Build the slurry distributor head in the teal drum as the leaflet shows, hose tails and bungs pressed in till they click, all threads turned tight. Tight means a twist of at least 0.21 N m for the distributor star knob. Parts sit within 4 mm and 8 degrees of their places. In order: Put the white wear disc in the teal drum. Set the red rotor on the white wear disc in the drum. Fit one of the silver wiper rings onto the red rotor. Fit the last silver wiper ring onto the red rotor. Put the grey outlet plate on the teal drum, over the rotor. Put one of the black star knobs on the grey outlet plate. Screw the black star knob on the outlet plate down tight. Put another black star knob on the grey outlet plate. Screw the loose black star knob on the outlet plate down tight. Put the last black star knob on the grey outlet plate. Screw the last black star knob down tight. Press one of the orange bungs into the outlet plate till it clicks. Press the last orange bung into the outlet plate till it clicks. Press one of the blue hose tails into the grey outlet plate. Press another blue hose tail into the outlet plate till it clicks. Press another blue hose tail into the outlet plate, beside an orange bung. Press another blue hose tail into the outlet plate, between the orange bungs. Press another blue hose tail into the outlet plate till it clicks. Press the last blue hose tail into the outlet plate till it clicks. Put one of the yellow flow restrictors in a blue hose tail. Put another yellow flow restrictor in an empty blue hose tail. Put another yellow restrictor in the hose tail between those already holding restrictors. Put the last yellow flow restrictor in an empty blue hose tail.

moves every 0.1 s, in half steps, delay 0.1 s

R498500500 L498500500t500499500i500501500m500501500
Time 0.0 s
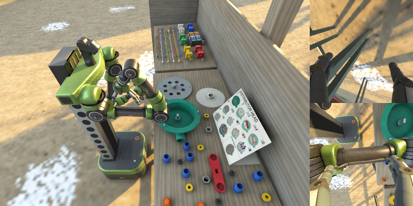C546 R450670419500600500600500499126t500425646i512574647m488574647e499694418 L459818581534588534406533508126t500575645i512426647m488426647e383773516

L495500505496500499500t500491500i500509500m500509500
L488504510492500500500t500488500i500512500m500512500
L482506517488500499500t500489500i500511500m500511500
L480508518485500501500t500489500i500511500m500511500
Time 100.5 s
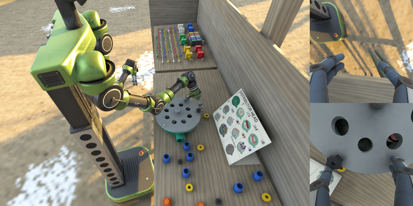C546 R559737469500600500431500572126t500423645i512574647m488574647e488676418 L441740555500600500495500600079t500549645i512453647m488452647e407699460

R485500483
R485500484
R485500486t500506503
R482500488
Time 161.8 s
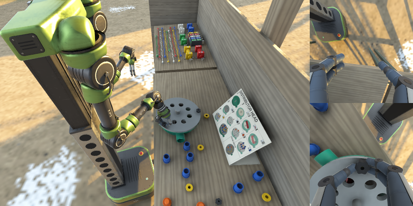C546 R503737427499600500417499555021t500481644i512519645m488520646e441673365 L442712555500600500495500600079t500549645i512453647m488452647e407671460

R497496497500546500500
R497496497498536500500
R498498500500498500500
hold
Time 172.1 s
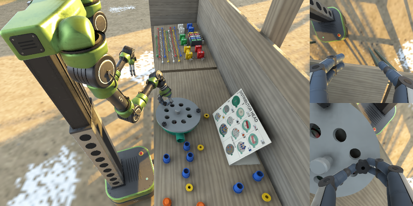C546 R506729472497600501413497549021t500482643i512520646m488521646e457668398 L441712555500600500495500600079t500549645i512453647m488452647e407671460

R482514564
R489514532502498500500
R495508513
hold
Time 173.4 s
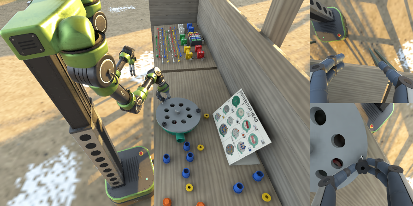C546 R503731483497600502412497547021t500482644i512519645m488520646e460664410 L441712555500600500495500600079t500549645i512453647m488452647e407671460

R499500496
R497500493
R496502489
R495502487
R493504484
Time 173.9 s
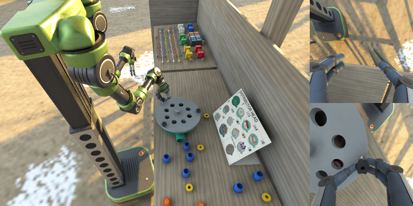C546 R503732482497600502412497547021t500482644i512519645m488520646e459664409 L441712555500600500495500600079t500549645i512453647m488452647e407671460

R494508489
R497510493
R498512498
R498514498
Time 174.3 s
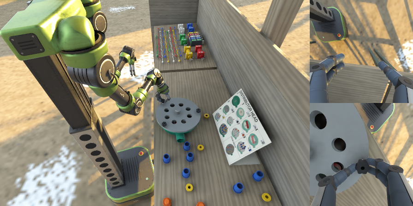C546 R502733480497600502412497547021t500482644i512519645m488520646e459665408 L441712555500600500495500600079t500549645i512453647m488452647e407671460

R498514498
R498514498
R498508498
hold
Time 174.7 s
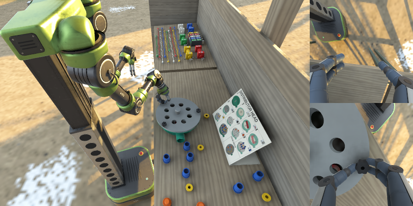C546 R502736480497600501412496547021t500482644i512519645m488520646e459665408 L441712555500600500495500600079t500549645i512453647m488452647e407671460

hold
Rt500519492i500478491m500477490
Rt500507498i500493498m500493498
Rt500499500i500501500m500501500
Rt500498500i500502500m500502500
Rt500497500i500503500m500503500
Rt500496500i500504500m500504500
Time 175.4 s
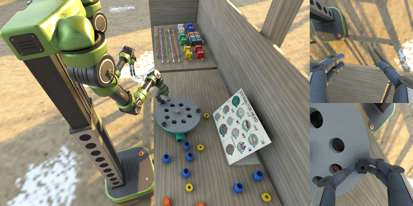C546 R502736480497600502412497547027t500478644i512522646m488523646e459665408 L441712555500600500495500600079t500549645i512453647m488452647e407671460

Rt500485501i500512501m500512501
Rt500478501i500522501m500520501
Rt500474501i500524501m500523501
Rt500473500i500524500m500527500
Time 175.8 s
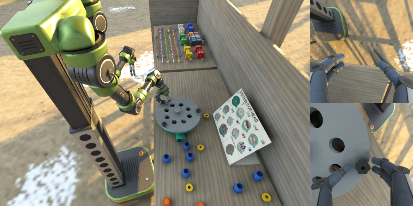C546 R502736480497600502412497547056t500462645i512536647m488536647e459665408 L441712555500600500495500600079t500549645i512453647m488452647e407671460

Rt500471500i500527500m500526500
Rt500477501i500526500m500526500
R494498499500500498500
R470498506499500496500t500494500i500509499m500510499
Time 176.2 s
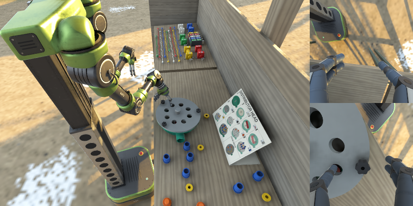C546 R502736480497600502412497547121t500430646i512568647m488568648e459665408 L441712555500600500495500600079t500549645i512453647m488452647e407671460

R446498515497500493500t500496499i500503499
R428498521
R420496521i500501500
R419496513498500498500
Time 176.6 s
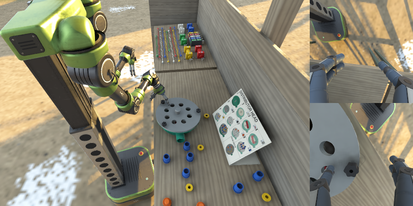C546 R493736483500600500412500547126t500425646i512574646m488574647e455664409 L441712555500600500495500600079t500549645i512453647m488452647e407671460

R423498508
R433500516
R448500534
R472498553t500505502
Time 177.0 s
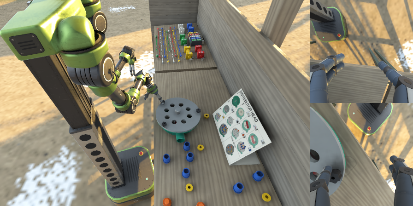C546 R482736485501600499412501548126t500421644i512574647m488574647e452664411 L442712554500600500495500600079t500549645i512453647m488452647e407671460

R501498562t500506503
R531496556
R557496547t500507503
R570500517
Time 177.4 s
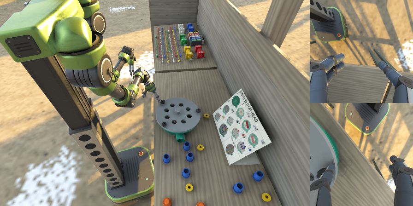C546 R482735493502600499414502551124t500433649i512574647m488574647e453659420 L440712554500600500495500600079t500549645i512453647m488452647e407671460

R561504474t500494498
R533502442t500489496
R500502426t500487495
R466504431t500485494
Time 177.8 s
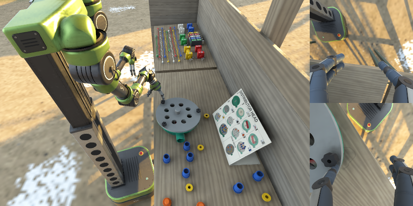C546 R490735493501600502411500545122t500434649i512574647m488574647e455662415 L442713556499600499495501600079t500549645i512453647m488452647e407671460

R441506440t500485494
R430500481t500498499
R445498527t500505503
R478502555t500506503
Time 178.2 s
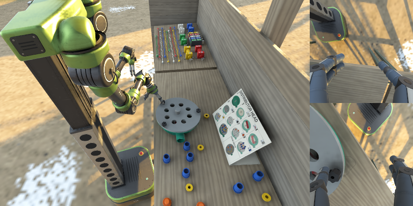C546 R481736485501600500412501547126t500416641i512574647m488574647e452664411 L441711553500600500495500600079t500549645i512453647m488452647e407671459

R511502564500502502500t500507504
R542500554t500508504
R564498543t500510505
R573498520t500510504
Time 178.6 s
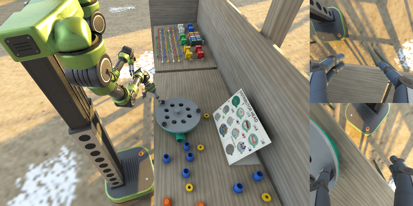C546 R480736489502600496416503554126t500420643i512574647m488574647e452660418 L440711554500600500495500600079t500549645i512453647m488452647e407671460

R571500501t500507503
R552504489
R527508481t500491497
R499510485t500483494
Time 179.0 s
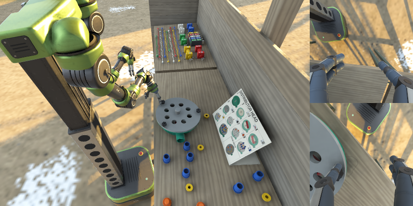C546 R485735486502600497417503555113t500444652i512574647m488574647e454661417 L440711554500600500495500600079t500549645i512453647m488452647e407671460

R476508497t500479493
R463504519t500478492
R463500539t500484493
R484498554t500490495
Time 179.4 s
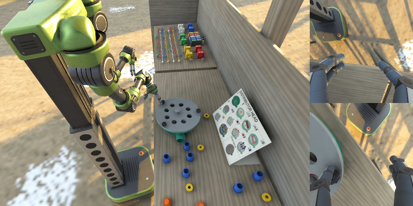C546 R482737486500600499414501550126t500420644i512574647m488574647e452663413 L442712555500600500495500600079t500549645i512453647m488452647e408671460

R512494560
R544492552t500498499
R567492539t500501500
R574492518t500501501
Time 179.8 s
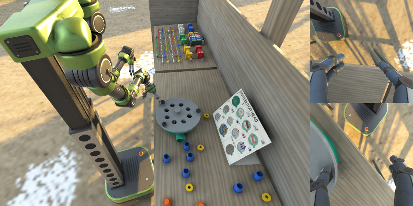C546 R481737488500600497417502556126t500422644i512574647m488574647e454659419 L440711553500600500495500600079t500549645i512453647m488452647e407671460

R570494499t500499500
R548496486
R520500482t500491496
R478502487
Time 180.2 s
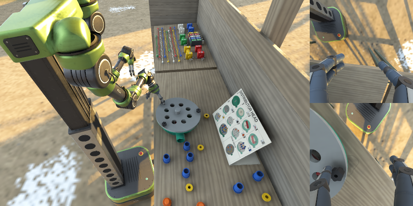C546 R489736486501600500415501553126t500419643i512574647m488574647e455662414 L441712554500600500495500600079t500549645i512453647m488452647e407671460

R447502491t500503501
R440500512t500505502
R450498534t500510505
R482496553t500514507
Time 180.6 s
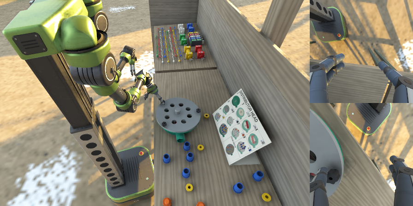C546 R481737486501600499413501549126t500415640i512574647m488574647e452664412 L441712554500600500495500600079t500549645i512453647m488452647e408671460

R517496563t500514507
R549498549t500511505
R568500535t500509504
R566506490
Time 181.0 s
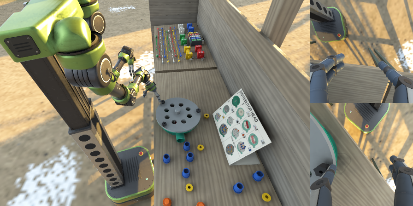C546 R484736494501600500413501550122t500435649i512574647m488574647e454658421 L440712555500600500495500600079t500549645i512453647m488452647e407671460

R547504453t500494498
R516502426t500490496
R490502416t500487495
R480504420t500483494
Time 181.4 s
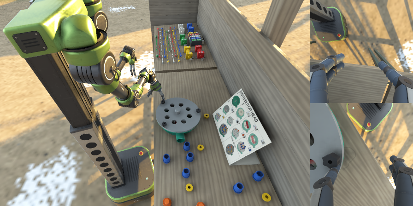C546 R490736492500600504410499543117t500439650i512574647m488574647e455663414 L442713556499600499495501600079t500549645i512453647m488452647e407671459

Rt500480492
R494494489502500500500t500478491 B500500500
Rt500476490
R502492492502510498500t500477489
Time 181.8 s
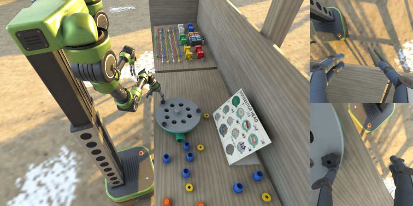C546 R488736492499600504407498536125t500431648i512574647m488574647e454665410 L441713556500600499495501600079t500549645i512453647m488452647e407671459

Rt500486492
Rt500495497
R504502509t500507504
R509502508t500511506
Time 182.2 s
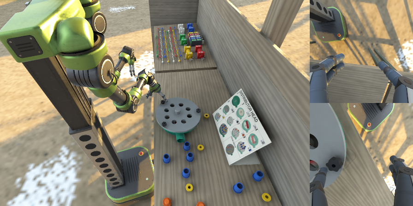C546 R489735490500600505408498540126t500413639i512574647m488574647e454663412 L441712554500600500495500600079t500549645i512453647m488452647e407671460

R514496501498504500500t500512506
R515472497494512499500t500508504
R514450493490522500500
R510456482490520500500
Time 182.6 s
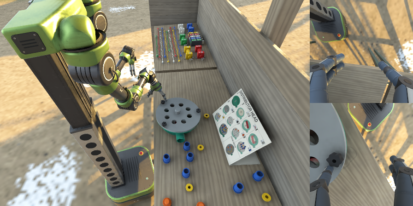C546 R491733491500600503410499543126t500425645i512574647m488574647e455663413 L441712555500600499495501600079t500549645i512453647m488452647e407671460

R506476473
R501492476
R499504484
R500526492
